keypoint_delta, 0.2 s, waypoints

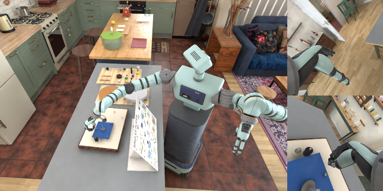R -355 994 735, -1 100 1, -93 0 -37, 11, tips 13 26 105, 20 49 106, 6 50 105. L 428 700 442, -1 100 1, 37 0 93, 81, tips 13 10 103, 18 -89 104, 3 -90 105. Base. Camera 1089, 1 68 74, 100 -1 0

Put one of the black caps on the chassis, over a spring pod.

R498500503491501495511501503t500504499i500498500m500499500 L497498504502501499502501499 B500500501
